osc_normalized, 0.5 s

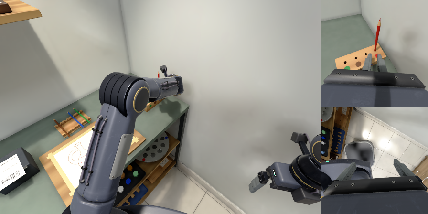R 240 -272 165, 0 0 -100, 0 -100 0, 110. L 706 146 107, 67 38 -63, 50 -86 1, 15. Base. Camera 51 15 627, 69 14 -71, 20 -98 0

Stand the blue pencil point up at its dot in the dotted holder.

[0.001, 0.005, 0.001, 0.000, 0.000, 0.000, -1.00, -0.293, 0.454, 0.070, -0.288, 0.203, 0.182, 0.72, 0.000, 0.000, 0.000]
